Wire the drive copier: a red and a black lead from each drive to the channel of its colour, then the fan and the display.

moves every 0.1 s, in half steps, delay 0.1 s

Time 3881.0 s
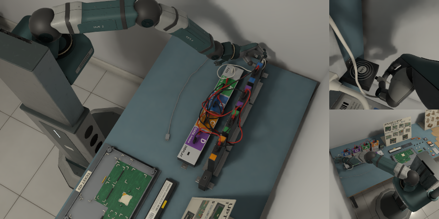C563 R579835467574546450559493581001t519535607i519557608m507545563e466744463

Ri501496497m500500502
hold
R501498502497498502500
R500496503493498508500
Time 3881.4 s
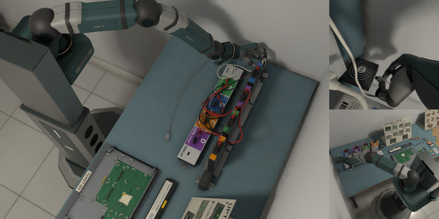C563 R579835467574546450558494581001t519535607i519557608m507545565e466744463

R498498501493496510500
R498500501493498508500
R500502500496498505500
R500502500
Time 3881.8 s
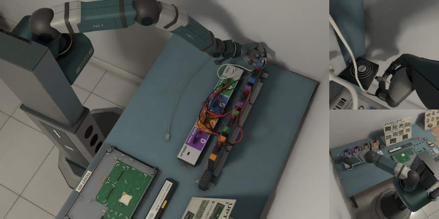C563 R579835467572548449557501582001t519535607i519557608m507545565e466742463

R500502500
R500504500
hold
hold
